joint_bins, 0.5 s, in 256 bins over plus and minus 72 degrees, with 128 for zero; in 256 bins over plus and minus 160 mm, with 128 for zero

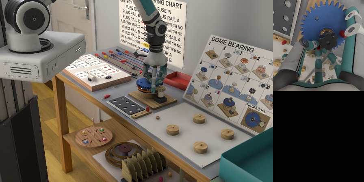R joints -52 49 99 0 32 26, 398 425 81, 1 0 -100, 90 43 1, 6, tips 0 -12 145, 93 -30 144, 7 9 145, -6 9 146, -98 -32 141. Torso joints 815. Base. Camera 686 -938 682, -24 87 -42, 96 27 0

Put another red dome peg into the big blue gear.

128 125 129 128 129 128 16 128 112 137 129 127 127 137 140 136 119 141 137 127 128 128 128 128 128 128
